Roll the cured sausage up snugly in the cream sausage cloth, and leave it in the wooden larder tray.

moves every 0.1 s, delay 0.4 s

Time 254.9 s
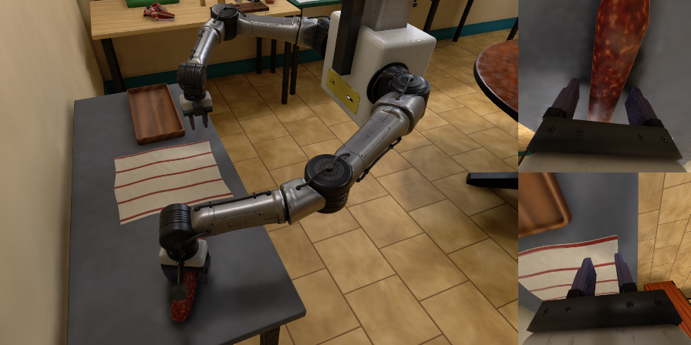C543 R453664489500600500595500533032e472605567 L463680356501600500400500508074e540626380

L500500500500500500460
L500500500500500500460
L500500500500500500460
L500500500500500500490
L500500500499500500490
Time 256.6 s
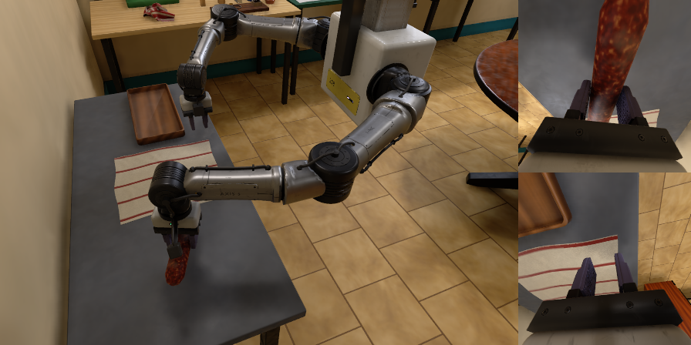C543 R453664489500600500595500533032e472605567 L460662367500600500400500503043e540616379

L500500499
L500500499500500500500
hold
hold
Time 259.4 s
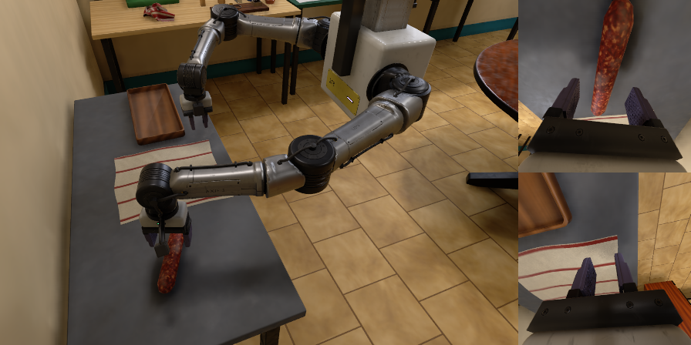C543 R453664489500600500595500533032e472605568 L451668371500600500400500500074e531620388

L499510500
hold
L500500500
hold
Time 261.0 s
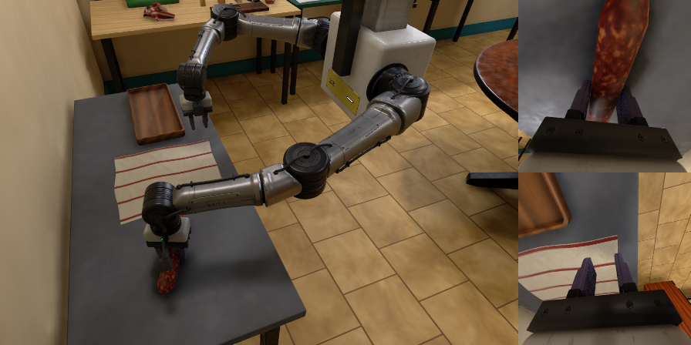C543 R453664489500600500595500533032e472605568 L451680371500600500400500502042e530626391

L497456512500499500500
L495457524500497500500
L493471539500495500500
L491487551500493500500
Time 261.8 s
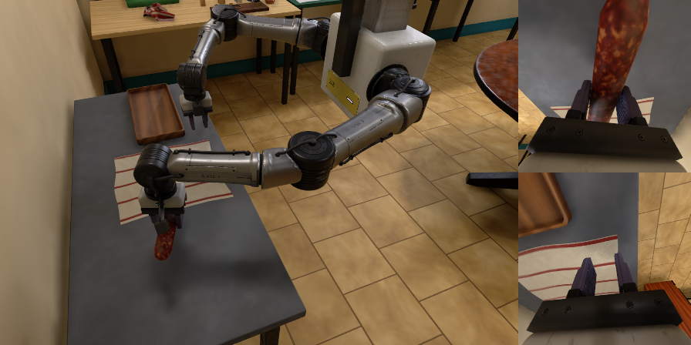C543 R453664489500600500595500533032e472605568 L449662381500600500400500497042e531617389

L490499555500492500500
L490499555500493500500
L490499555501493500500
L490501554501493500500e484501531
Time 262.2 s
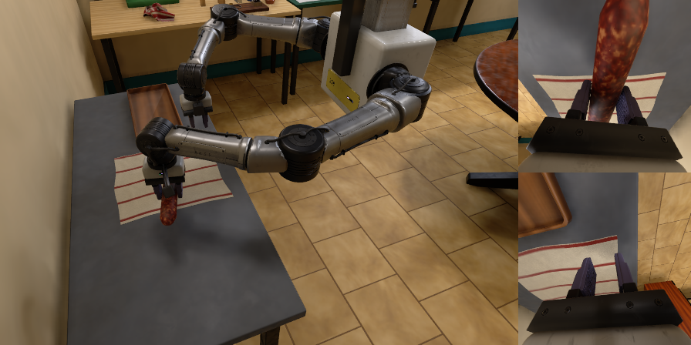C543 R453664489500600500595500533032e472605568 L445661407500600500401500484042e526617394

L491512549500494500500e486505531
L492524541500495500500e490511528
L496530525500497500500e494513518
L499526509
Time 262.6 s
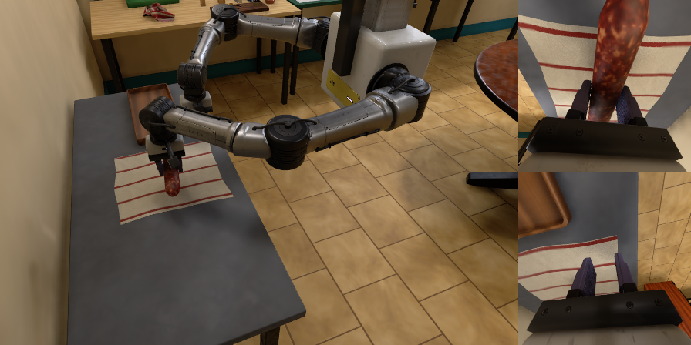C543 R453664489500600500595500533032e472605568 L441661431500600500404500473042e519618406

L499515500
L499505499
hold
hold
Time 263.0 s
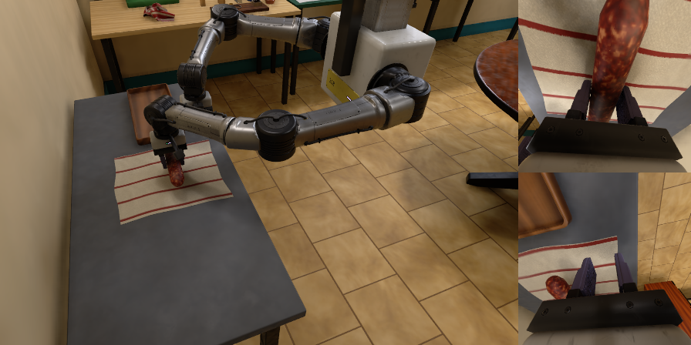C543 R453664489500600500595500533032e472605567 L438670446501600500405501467042e514621417

L500506500
L500512499
L500514500500499500500
L500510500
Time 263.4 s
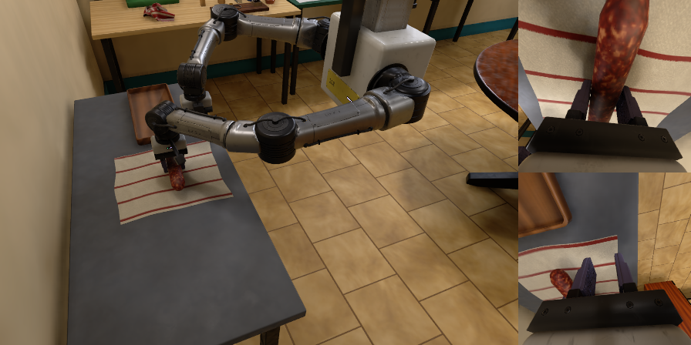C543 R453664489500600500595500533032e472605568 L438674446500600500405500467042e514624418

L500505500
L499501500
hold
hold
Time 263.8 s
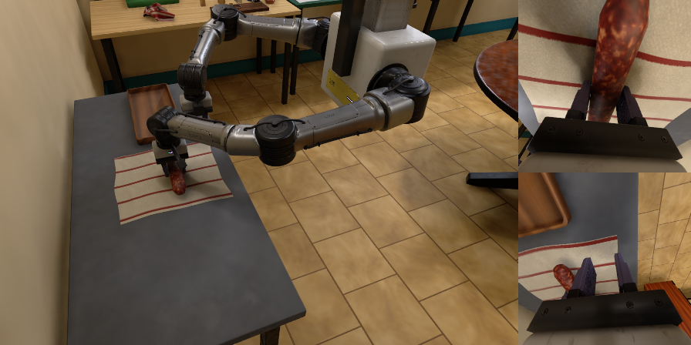C543 R453664489500600500595500533032e472605568 L438679446500600500406500467042e514626418

L500499500500500500518
L500498500
hold
L500497500
L500496500
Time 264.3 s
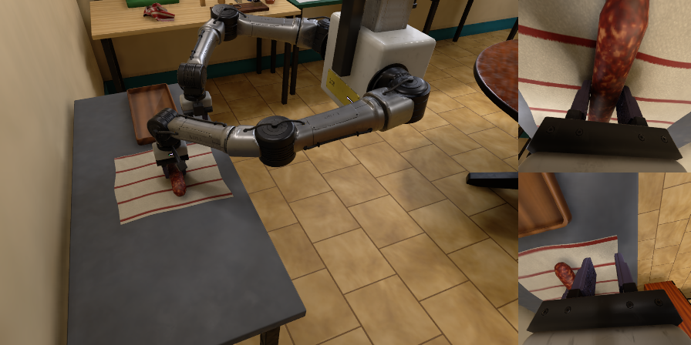C543 R453664489500600500595500533032e472605568 L438680446500600500406500467042e514627419

L500494500
L500482500
R501500499 L503471499
R503502493 L518473492
R506504486 L535482486
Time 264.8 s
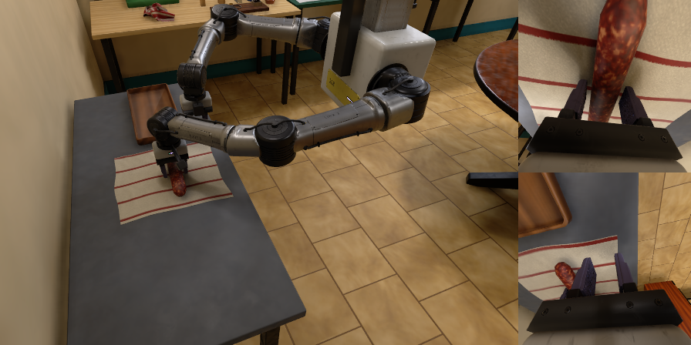C543 R453664489500600500595500533032e472605568 L438679446500600500406500467058e514626418

R509509479 L547493481e529498446
R510513476 L551501481e530500450
R508516479 L551507483
R507517484 L548511486
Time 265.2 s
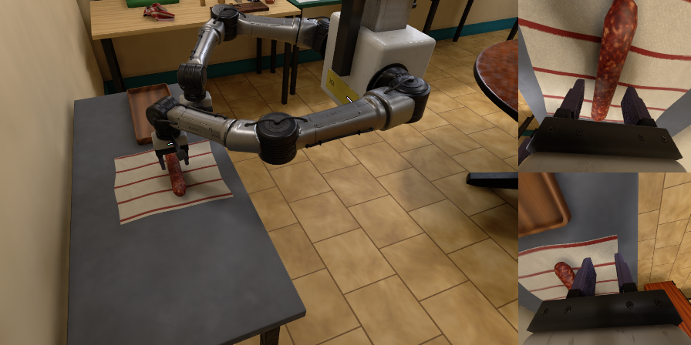C543 R453664488500600500595500532032e472605567 L441669445500600500406500467060e516622413

R505515490 L537516492
R503511494 L523519498
R500506498 L510514502
hold
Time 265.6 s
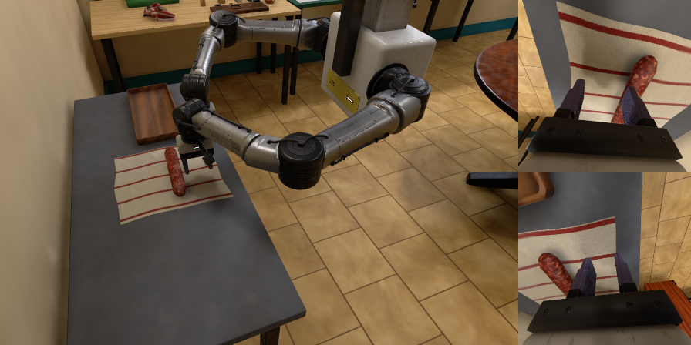C543 R457670479500600500594500533032e471608558 L461668437500600500406499467060e529622392

hold
hold
R499509499 L501510499500500500472
R497517499 L500518500
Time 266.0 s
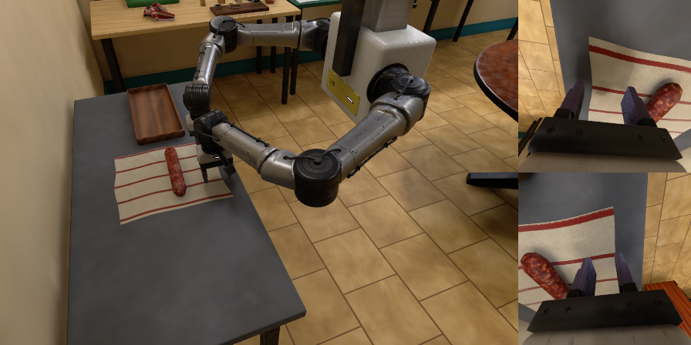C543 R458674476500600500595500533032e471611555 L472674436500600500406500467060e535626384

R498518500 L500518500
R500512500 L500511500
Re500500499 L500506500
hold
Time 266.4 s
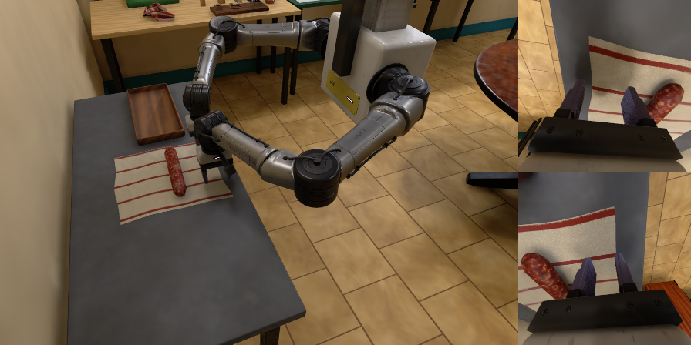C543 R458676476500600500595500533032e471612555 L472676436500600500406500467060e535627384

R500500500
hold
hold
hold
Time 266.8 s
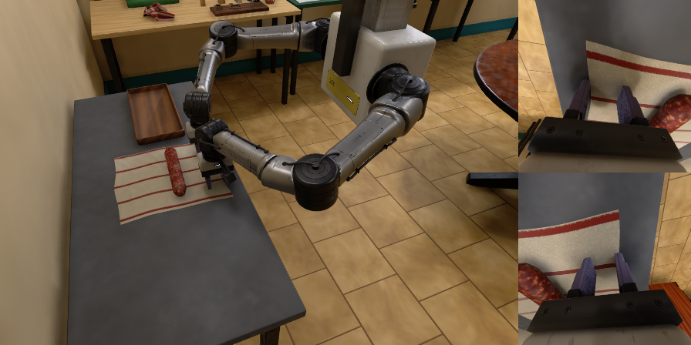C543 R458681475500600500595500533032e471615554 L472682436500600500406500466040e536630385

hold
R499501500 L500501500
R499502500 L500503500
R500503500 L500504500
L500504500
R500501500
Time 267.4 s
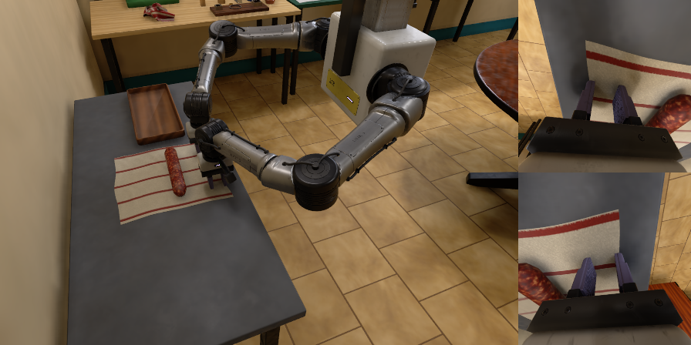C543 R458681475500600500595500533032e471615554 L472682436500600500406500467032e536630385

hold
hold
hold
R500502500
hold
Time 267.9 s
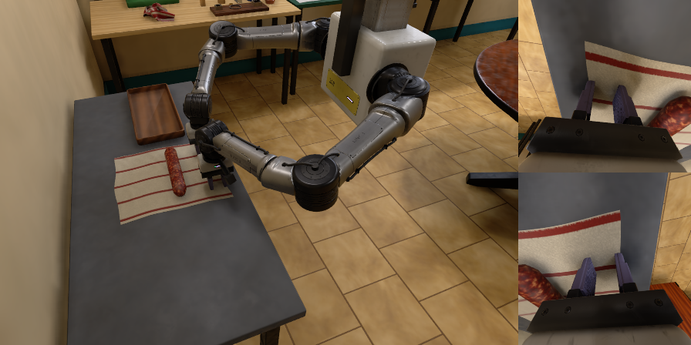C543 R457682475500600500595500533032e471615553 L472683436500600500406500467032e536630385

R501503501500500500497
R501503501500500500496
R501503501500500500490
R501503500500500500503 L501503500
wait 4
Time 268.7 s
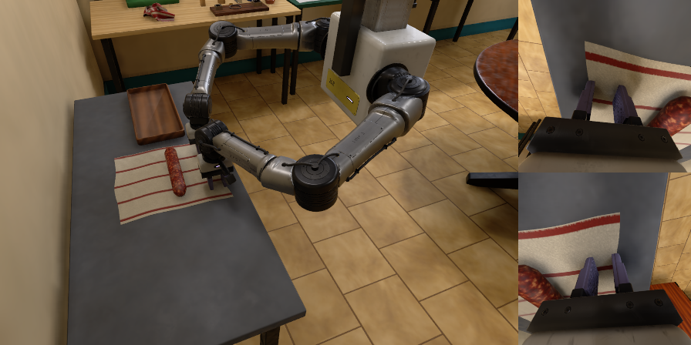C543 R457682475500600500595500533022e471615553 L472683436500600500406500467032e536630385

R501503501
hold
hold
R500503500500500500490 L499503500500500500490
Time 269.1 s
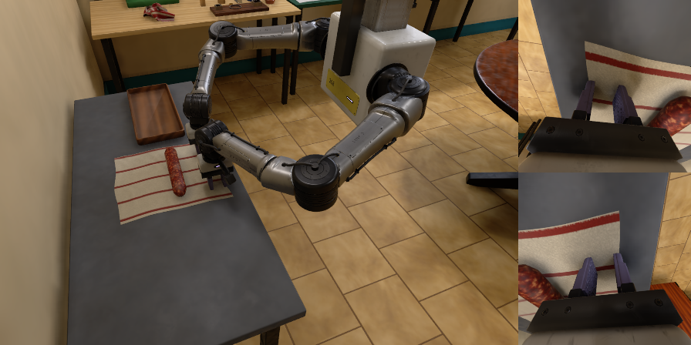C543 R457682475500600500595500533029e471615553 L472683436500600500406500467032e536630385

R499503500500500500490 L498503500500500500490
R498503500500500500490 L497502500500500500490
R497503499 L497502499
R496503499 L496502499500500501490
R497503499500499500490 L496502499500500501490
R497503499500500500490 L497502499500500500490
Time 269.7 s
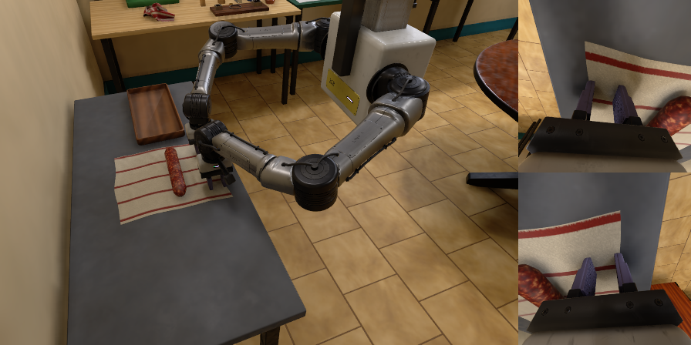C543 R457682475500600500595500533032e471615553 L472683436501600500406501467032e535630385

R497503499500500500490 L497502499500500500490
R498503499500500501490 L497502499500500500492
R498503499 L498502499500500500494
R499501500500500500494 L498500500500500500494
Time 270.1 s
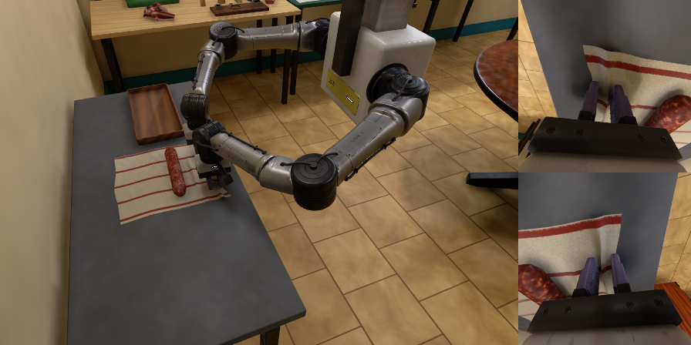C543 R455682475500600500595500533022e472616552 L470682435500600500406500467022e535630386

R499498500500500500494 L498497500500500500495
R498493500 L498492499
R496487498500500500495 L496487498
R494485498 L495485498
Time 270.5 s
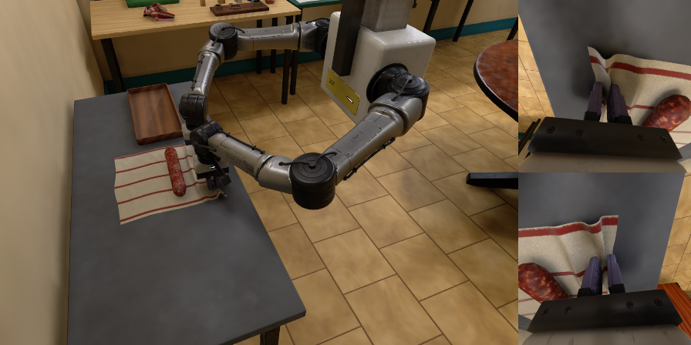C543 R454682474500600500594500533012e472616551 L469683435500600500406500467012e534630387

R494485498 L495486499
R497491499 L497491499
hold
hold
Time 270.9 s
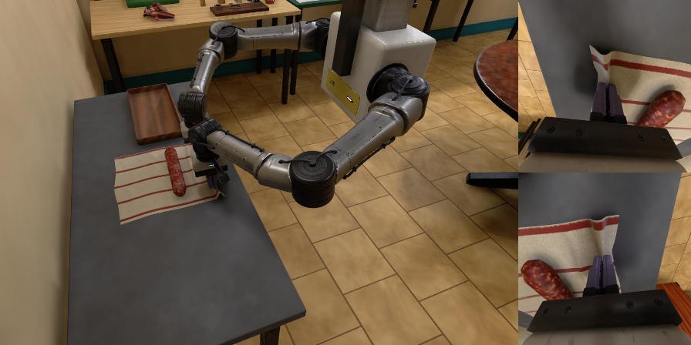C543 R453680474500600500595500533002e472615551 L468679434500600500406500467002e534629387

R500500500
hold
hold
hold
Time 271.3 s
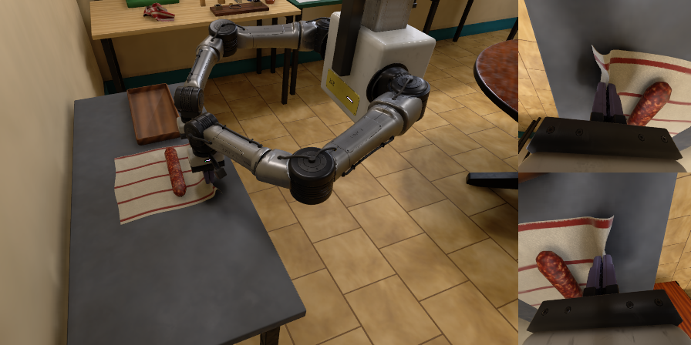C543 R452675473500600500594500533002e472613551 L466675434500600500406500467002e533627387

R513501504 L512501504
R525501509e499495513 L525501509
R534502512e499494516 L534502512
R537502513e499496515 L537502513500500500500
R537501513e500496515 L537501513
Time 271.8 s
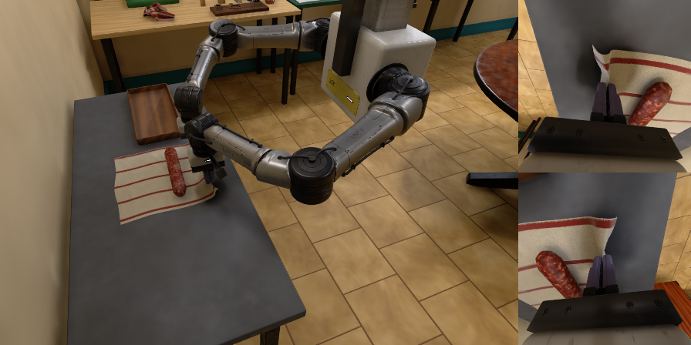C543 R452675473500600500595500533002e472613551 L467675434500600500406500467002e533627387

R536501513e500496514 L536501513e511504490
R536502513e500498512 L536502513e510503491
R535499512 L535500512e509500493
R529502510 L529502510e507503495
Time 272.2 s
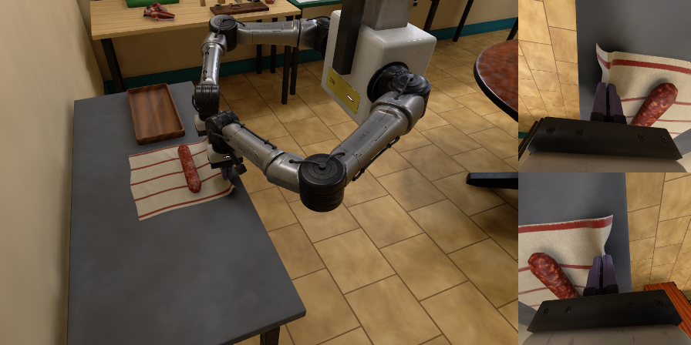C543 R467676479500600500595500533002e471611557 L481676439500600500406500467002e538628382

R521501507 L521501507e505501496
R511500504 L511500504
hold
R500500500 L500500500
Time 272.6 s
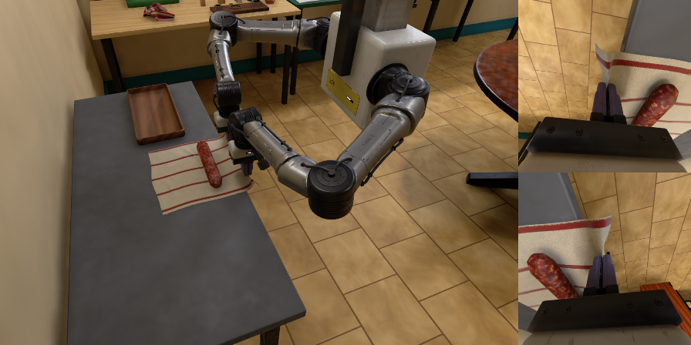C543 R482676484500600500594500533002e471610562 L496676444500600500406500467002e543629378

hold
hold
hold
hold
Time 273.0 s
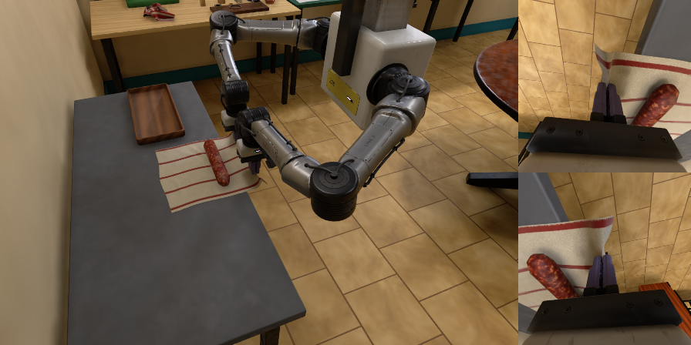C543 R486676485500600500595500533002e471609563 L500676446500600500406500467002e544629377

hold
R491488497501500497500 L491488497501500497500
R482477494502500493500 L481475494502500493500
R474471491503500491500 L473468491503500491500
R471473490503500490500 L469471489504500490500
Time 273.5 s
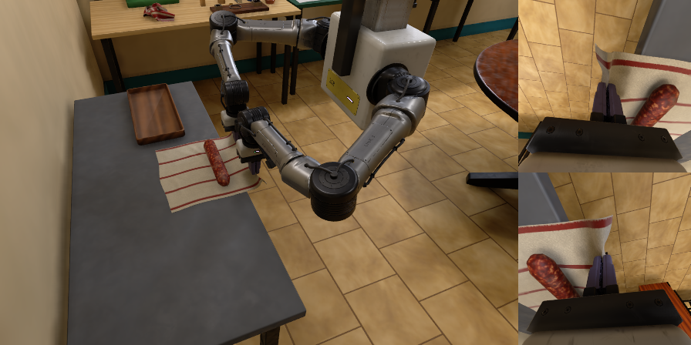C543 R486677485500600500594500533002e471609563 L500677446500600500406500467002e544629377

R469480489504500488500 L467480488505500487500
R467489488505500486500 L465490488505500485500
R466501488505500485500 L465501488505500486500
R468510489505500486500 L468510489505500486500e478499525
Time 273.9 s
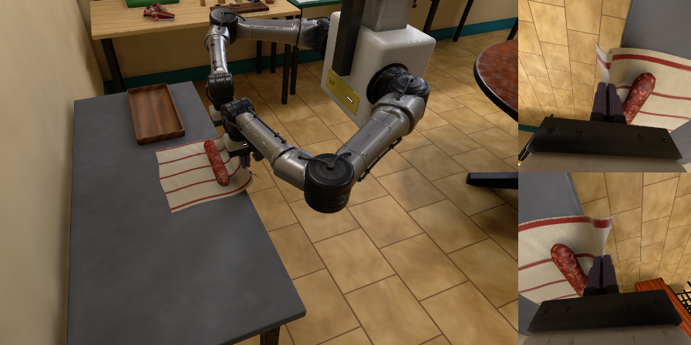C543 R477667483510599503594489533002e471607562 L492666443510599504406511467002e541625379

R476518491505500486500 L475519491505500486500e477499527
R482522493505500487500 L481523493504500487500e480505527
R489522496505500489500 L488523495503500489500e485510523
R494519499504500492500 L493521498502500492500e489507518
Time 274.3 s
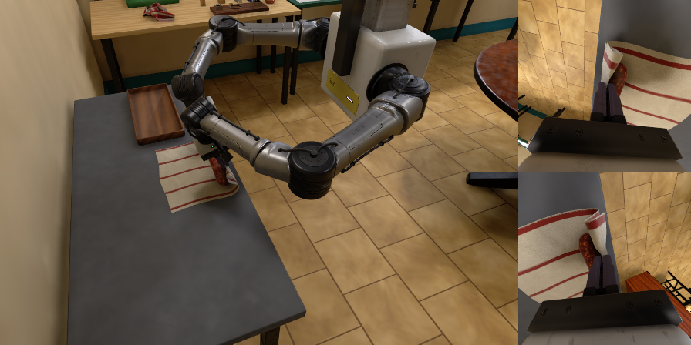C543 R463664478531594510589467531002e472609553 L477663438531594512411533469002e532623387

R498512500502500496500 L498513499501500496500
hold
L500501500500500500500
hold
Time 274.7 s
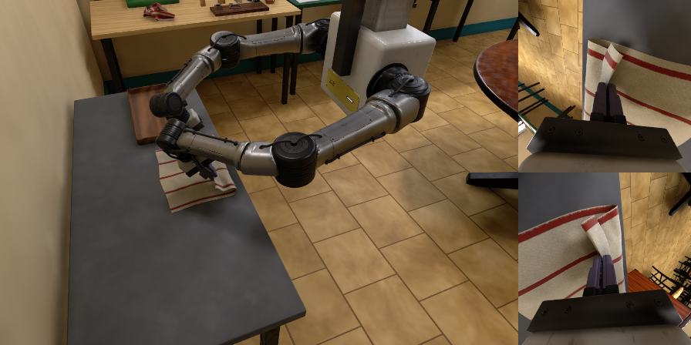C543 R456672475548586516581449528002e474618538 L469672435548586517419551471002e524625398

hold
R500500500
hold
R500500500500500500540 L500499499500500500540
R500499500500500500540 L500499500500500500540
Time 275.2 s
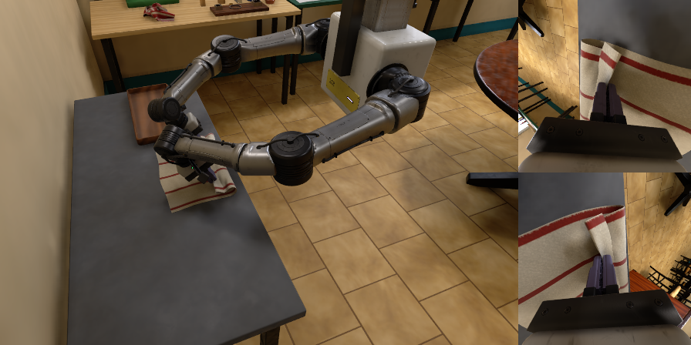C543 R456674475550585517580447528002e475621536 L469674435550585518420553472002e523626401

R500498500500500500540 L500498500500500500540
R499498500500500500540 L499498500500500500540
R499498500500500500540 L499497499500500500540
R498496499500500500540 L498496500500500500538
R498494499500500500533 L498494499
